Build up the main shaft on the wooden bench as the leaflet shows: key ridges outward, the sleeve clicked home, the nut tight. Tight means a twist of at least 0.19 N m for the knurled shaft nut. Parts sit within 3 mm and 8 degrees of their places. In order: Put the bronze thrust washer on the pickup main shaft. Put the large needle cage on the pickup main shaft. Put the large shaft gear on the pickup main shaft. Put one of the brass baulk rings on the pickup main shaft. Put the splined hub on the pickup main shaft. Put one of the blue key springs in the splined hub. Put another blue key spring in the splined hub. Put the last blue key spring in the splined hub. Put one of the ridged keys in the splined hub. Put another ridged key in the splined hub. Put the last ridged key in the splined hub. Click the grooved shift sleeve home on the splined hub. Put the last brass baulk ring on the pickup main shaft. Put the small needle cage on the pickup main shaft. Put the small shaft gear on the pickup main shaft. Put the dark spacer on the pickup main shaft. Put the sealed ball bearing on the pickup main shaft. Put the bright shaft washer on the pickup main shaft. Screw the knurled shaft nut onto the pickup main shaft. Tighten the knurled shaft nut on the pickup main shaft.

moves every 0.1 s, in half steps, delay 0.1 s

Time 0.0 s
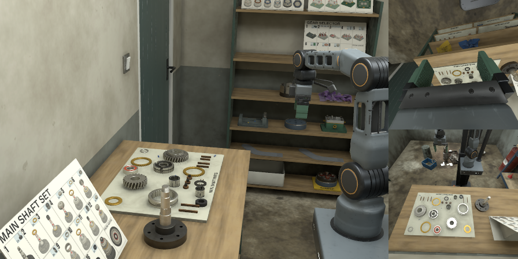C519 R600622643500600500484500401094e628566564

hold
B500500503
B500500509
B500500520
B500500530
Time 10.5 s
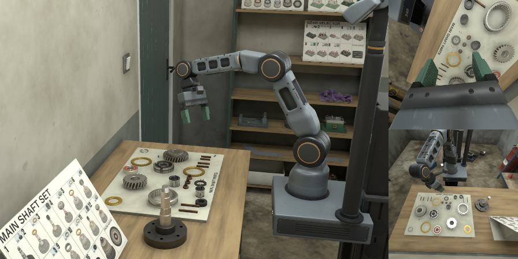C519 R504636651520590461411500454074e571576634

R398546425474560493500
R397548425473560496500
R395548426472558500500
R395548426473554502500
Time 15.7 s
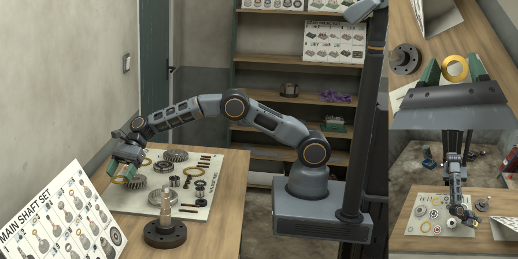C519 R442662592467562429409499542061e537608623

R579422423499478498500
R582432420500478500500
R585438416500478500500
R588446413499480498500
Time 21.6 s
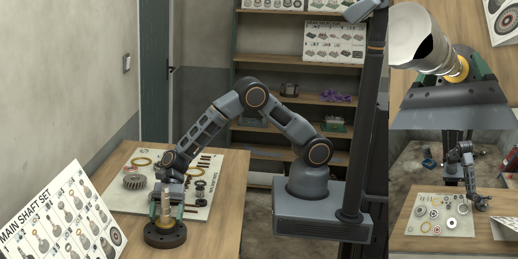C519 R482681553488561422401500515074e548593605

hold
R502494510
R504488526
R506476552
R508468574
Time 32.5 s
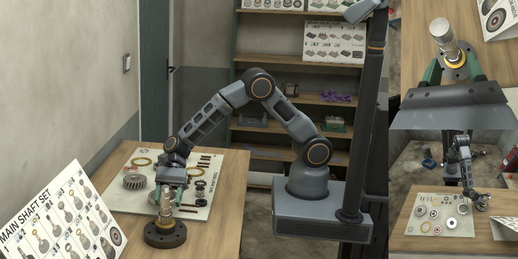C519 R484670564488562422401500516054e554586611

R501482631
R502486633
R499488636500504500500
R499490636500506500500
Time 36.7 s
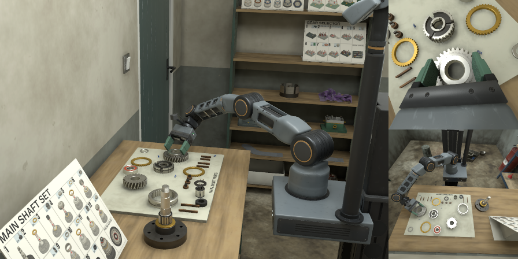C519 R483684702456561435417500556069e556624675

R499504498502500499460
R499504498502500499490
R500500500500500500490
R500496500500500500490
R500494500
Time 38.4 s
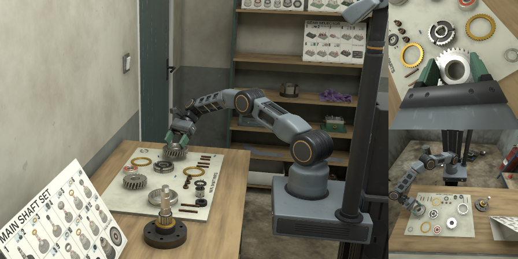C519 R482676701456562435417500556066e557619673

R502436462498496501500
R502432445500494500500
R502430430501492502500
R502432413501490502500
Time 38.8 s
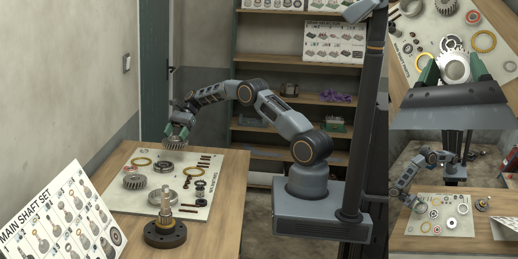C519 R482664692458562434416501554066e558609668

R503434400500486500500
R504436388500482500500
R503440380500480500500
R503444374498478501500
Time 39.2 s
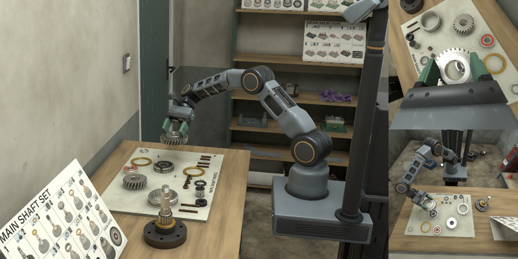C519 R482652671465562430410500545066e561594657

R504448371498478501500
R504452371500478500500
R504454371500478500500
R503458369500480500500
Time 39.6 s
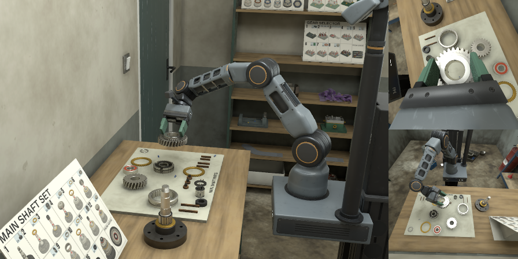C519 R482643644476562425405500530066e563584643

R505462369498482501500
R505464369498484501500
R503466367500488500500
R500470366500492500500
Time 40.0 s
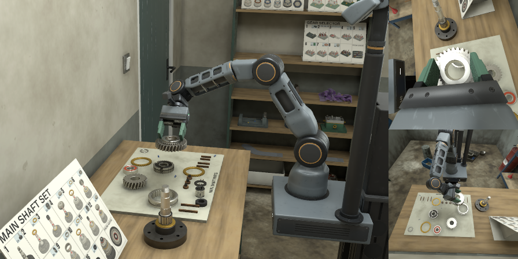C519 R483637616486562422402501518066e565579632

R500474366
R501476370498498501500
R501478374
R500484382
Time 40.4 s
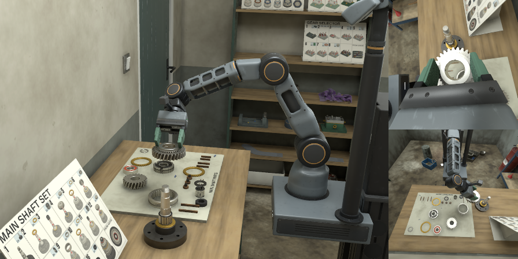C519 R482633588488562422401500516066e568576622

R500490392500500500500
R500494405
R500496414
R501502426
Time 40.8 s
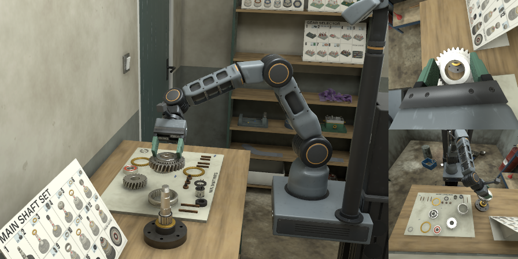C519 R482633566488562422401500515066e568576614

R499506440
R499510455
R499514470
R500514485
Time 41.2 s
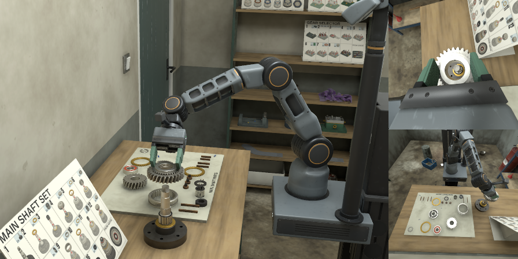C519 R482636554488562422401500515066e566577609

R500508496
R501502502
hold
hold
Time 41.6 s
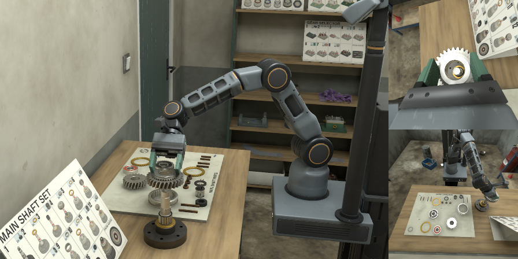C519 R482639552488562422401500516066e565578608

R501492504
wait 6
R503492503
hold
hold
R501490504
hold
R501492504
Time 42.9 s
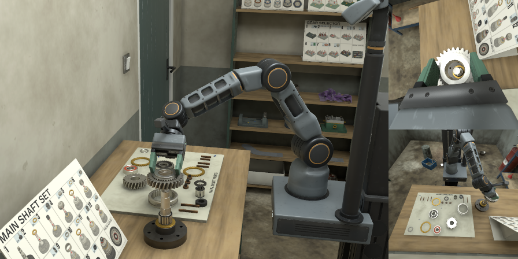C519 R482639552488562422401500516066e565578608

R503498503
R503504503
R503512503
R501520504
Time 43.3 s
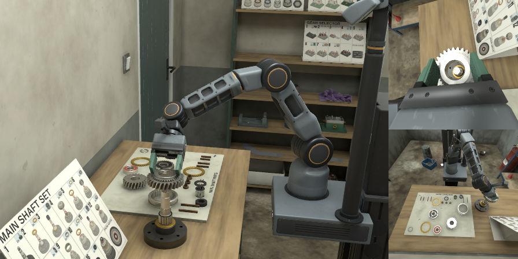C519 R482640552488562422401500516066e565578608

R501530504
R502538506
R504544505
R503544503
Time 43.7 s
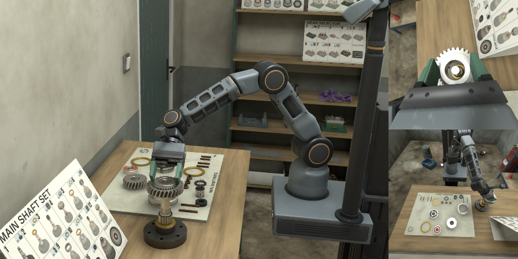C519 R482648552488562422401500516066e562580608

R503544503
R501542504
R501540504
R501536504
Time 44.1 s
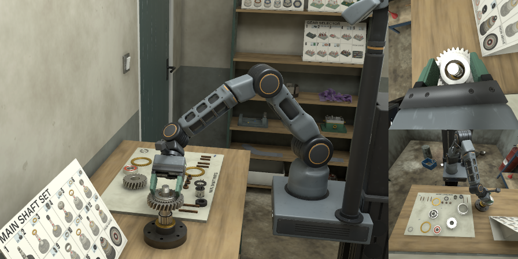C519 R482658552488562422401500515066e558583607

R503528503
R503518503
R503516503
R501520504
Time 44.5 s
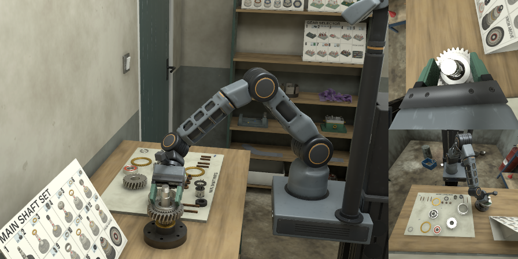C519 R482666552488562422401500516066e555586606

R501524504
R501522504
R503514503
R503504503
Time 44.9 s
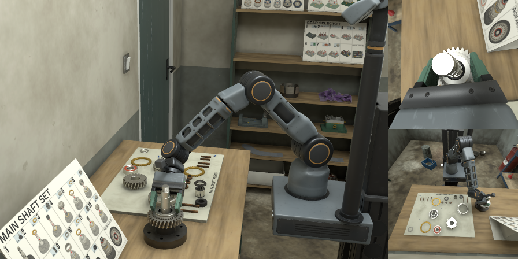C519 R482672552488562422401500516066e552589605

R503498503
hold
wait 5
R501500502500500500512
hold
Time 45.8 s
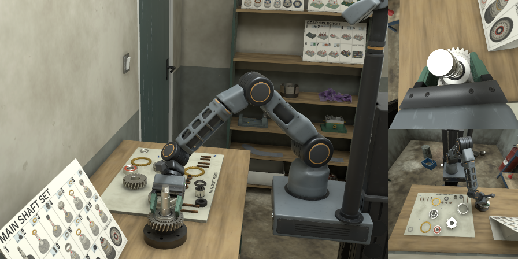C519 R482674552488562422401500516066e552589605

hold
hold
R503502501
hold
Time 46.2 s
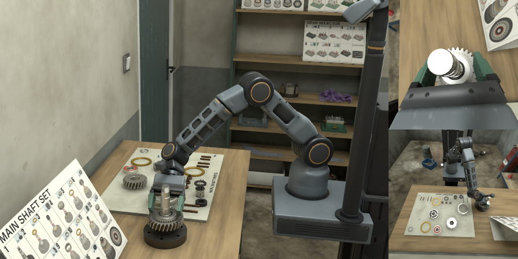C519 R482673553488561422401500516078e552589605

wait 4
R500502500
hold
hold
R501496513
R503488529
R508474557
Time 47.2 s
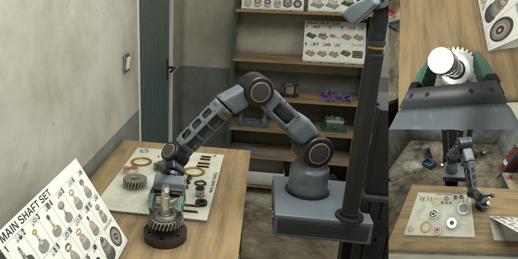C519 R482674553488562422401500516078e552589606

R512466584500500500516
R515466606
R518472620
R520480625
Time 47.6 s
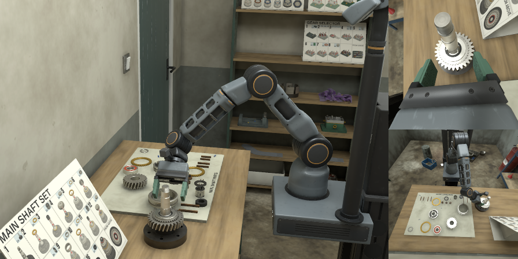C519 R485668569487561422401500516078e556584613

R524484628
R522488629
R522492629
R522496629
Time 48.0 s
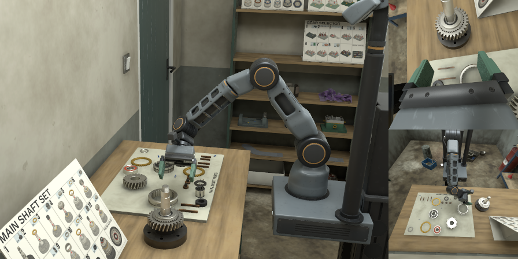C519 R490664595487561422401500516094e561581624

R522500629
R524504628
R524506628
R522510629
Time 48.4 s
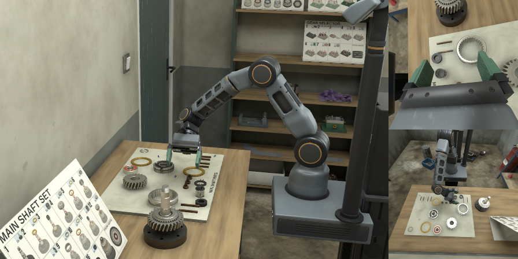C519 R495664622487561422401500516094e563582635

R522514629
R521522627
R522530625
R521542610
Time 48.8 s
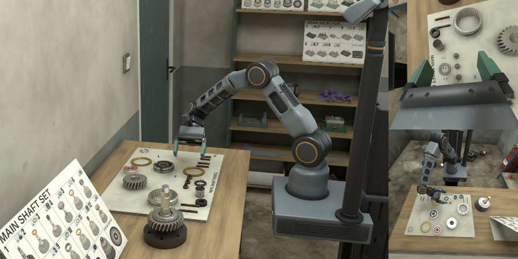C519 R499666648487561422401500516094e562587648

R516548588
R509546555
R503536525
R500522506
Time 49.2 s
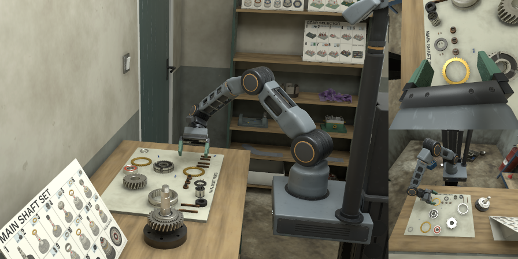C519 R503675666488561422401500516094e560596659

hold
hold
R500500500
hold
hold
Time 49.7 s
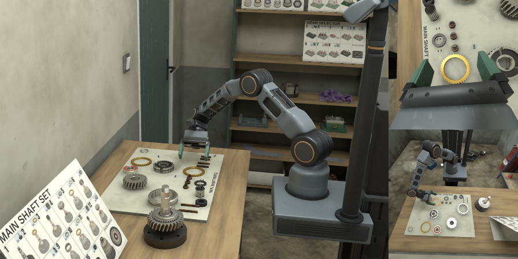C519 R503678667488562422401500516094e560598660

hold
R502512499
R503526497
R504546494
R505556491
R504546494
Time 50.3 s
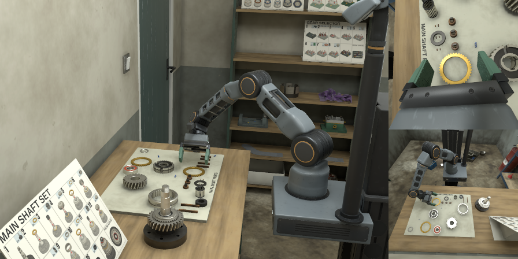C519 R504683667488561422401500516094e558600661

R501530497
R500514500
R500506500
hold
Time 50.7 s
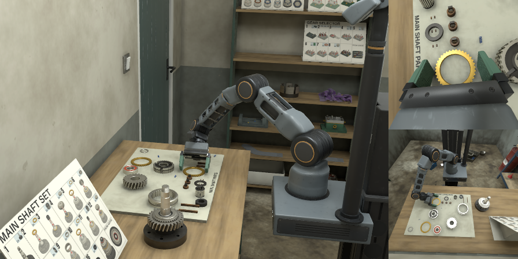C519 R504690666488561422401500516094e557603662

R500500500
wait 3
R500500500500500500460
R500500500500500500460
R500500500500500500460
hold
R500500500500500500490
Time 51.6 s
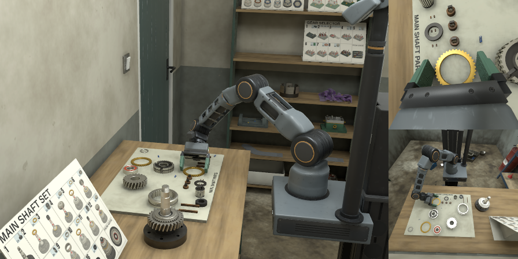C519 R504690666488561422401500516090e557603662

R500500500500500500490
R500492500500500500490
R500478500
R499454492
R496426480
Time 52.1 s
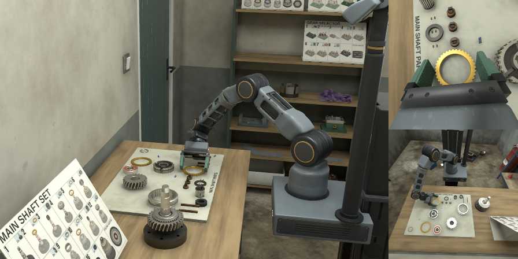C519 R504688666488562422401500516089e557602662

R491406456
R488402432
R483410410
R480420398
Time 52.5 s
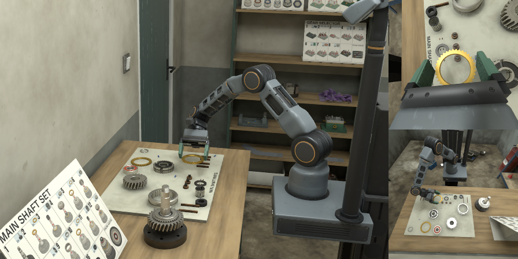C519 R502671657488562422401500516089e562591653

R479430390
R480438385
R478444382
R477450380
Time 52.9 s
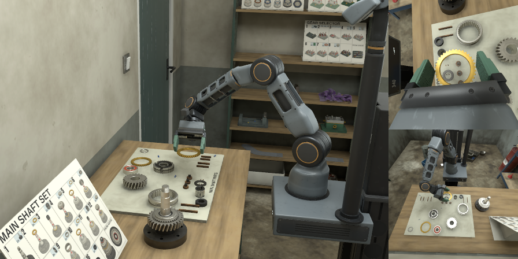C519 R498656635488562422401500516089e566580639

R477454378
R477458378
R476462376
R477468373
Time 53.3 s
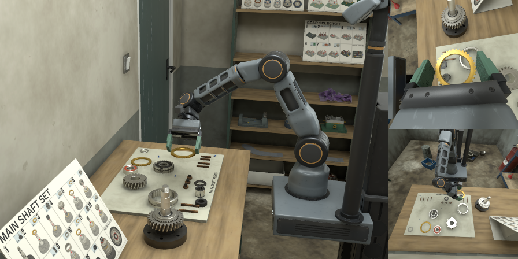C519 R493647610488562422401500515089e570575628

R476472372
R474476372
R474482372
R476490372
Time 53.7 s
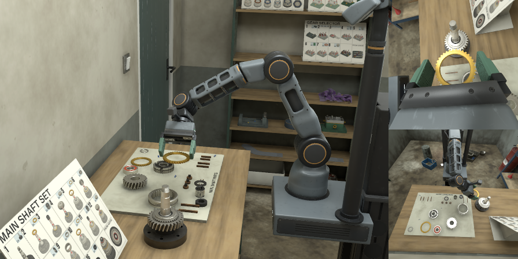C519 R488641584488562422401500515089e571574619

R478502375
R478516388
R484526418
R491530456
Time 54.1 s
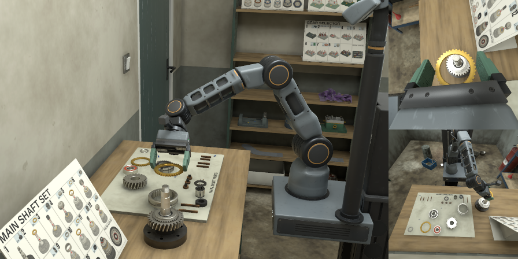C519 R484641559488562422401500515089e566577610

R496524484
R497514497
R497506499
hold
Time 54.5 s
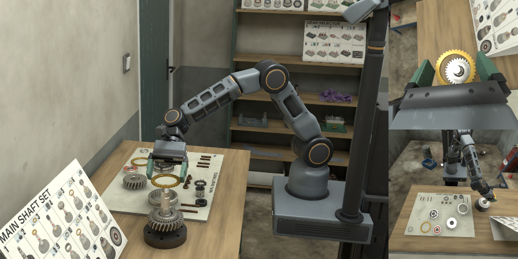C519 R482646553488562422401500516089e563579608

hold
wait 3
R500514500
R501532502
R501558502
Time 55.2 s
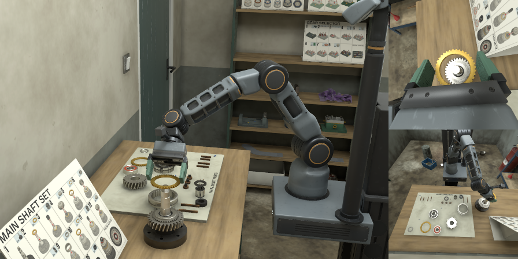C519 R482647553488562422401500516089e563580608

R501576502
R500588500
R500586500
R501570502
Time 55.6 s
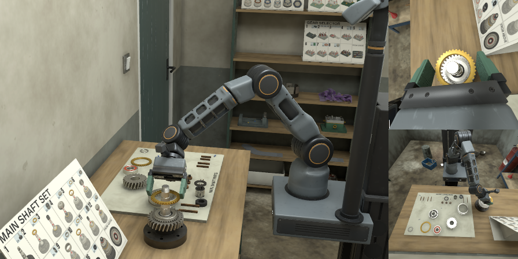C519 R482661553488562422401500515089e557584606

R501548502
R501528502
R500518500
R500510500
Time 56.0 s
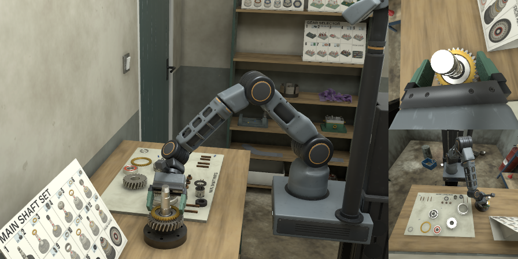C519 R482673553488562422401500516089e552589605

hold
hold
R501504502
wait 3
R500504500502500499510
hold
hold
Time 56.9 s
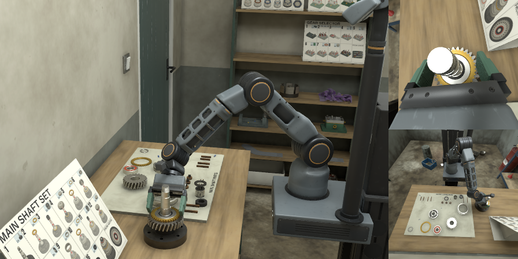C519 R482674553488561422401500516089e552589605

hold
hold
hold
hold
hold
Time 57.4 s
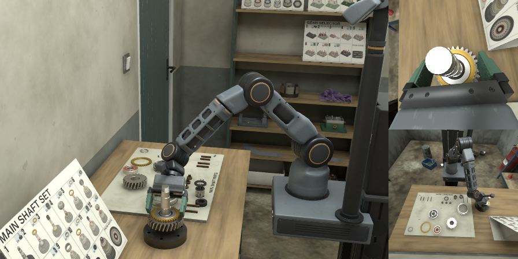C519 R482674553488562422401500516094e552589605

R503494514
R504486531
R506474558500502500500
R506466584500504500500
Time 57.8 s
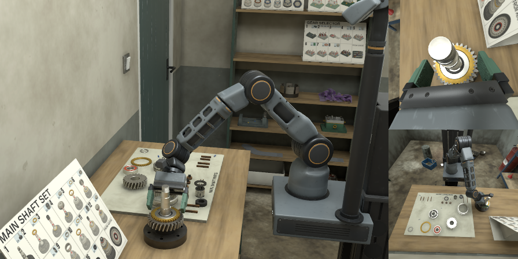C519 R483672557488562422401500516094e552588607

R500466608500512500500
R496472623500520500500
R491480629500530500500
R488484630500536500500
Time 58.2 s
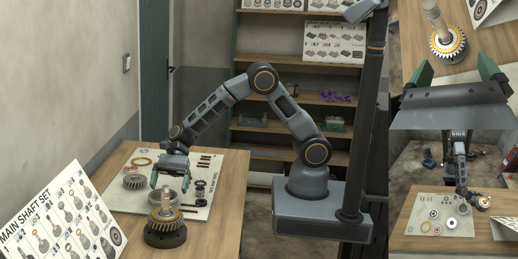C519 R483666580479562424404500526094e558583616

R484490632500542500500
R480494633500546500500
R479496634500550500500
R479498634502552499500
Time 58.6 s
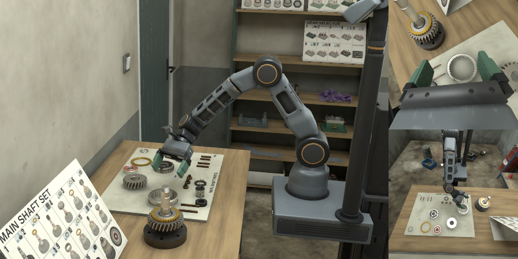C519 R480664607457561434416500554094e564579625

R479502636502552499500
R479506636500550500500
R479512636500546500500
R481516635500542500500
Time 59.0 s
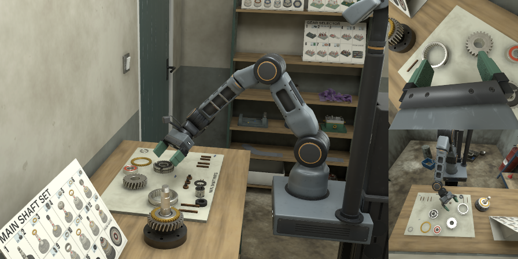C519 R476664635437561453440500580094e567578633

R480522633500536500500
R481528630502530499500
R484540614502522499500
R488550593500514500500
